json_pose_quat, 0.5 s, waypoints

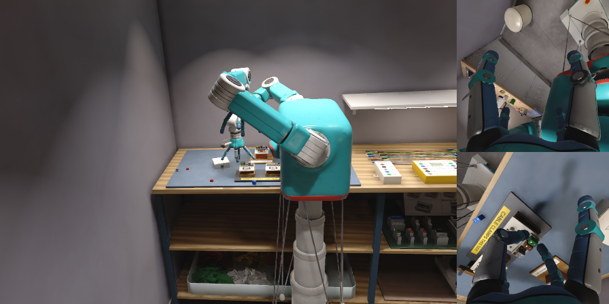R 341 -400 110, -2 -1 -100, -5 -100 2, 22, tips 0 -17 122, 85 0 117, 0 18 122, -87 0 116. L 270 60 426, 1 50 -87, -1 -87 -50, 126, tips 0 73 123, 73 0 123, 0 -73 123, -73 0 123. Base. Camera 140 1368 864, 13 -92 -37, -99 -11 -7
{"right": {"position": [0.341, -0.400, 0.110], "rotation": [0.007, 1.000, -0.027, -0.009], "gripper": 0.022, "thumb": [0.000, -0.017, 0.122], "index": [0.085, 0.000, 0.117], "middle": [0.000, 0.018, 0.122], "ring": [-0.087, 0.000, 0.116]}, "left": {"position": [0.270, 0.060, 0.426], "rotation": [0.256, -0.967, 0.004, -0.003], "gripper": 0.126, "thumb": [0.000, 0.073, 0.123], "index": [0.073, 0.000, 0.123], "middle": [0.000, -0.073, 0.123], "ring": [-0.073, 0.000, 0.123]}, "base": [0.000, 0.000, 0.000]}

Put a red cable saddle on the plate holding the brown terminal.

{"right": {"position": [0.447, -0.348, 0.084], "rotation": [0.002, 0.985, -0.175, -0.005], "gripper": 0.005, "thumb": [0.000, -0.017, 0.123], "index": [0.096, 0.000, 0.109], "middle": [0.000, 0.017, 0.123], "ring": [-0.096, 0.000, 0.108]}, "left": {"position": [0.271, 0.060, 0.426], "rotation": [0.256, -0.967, 0.005, -0.001]}, "base": [-0.001, 0.000, 0.000]}
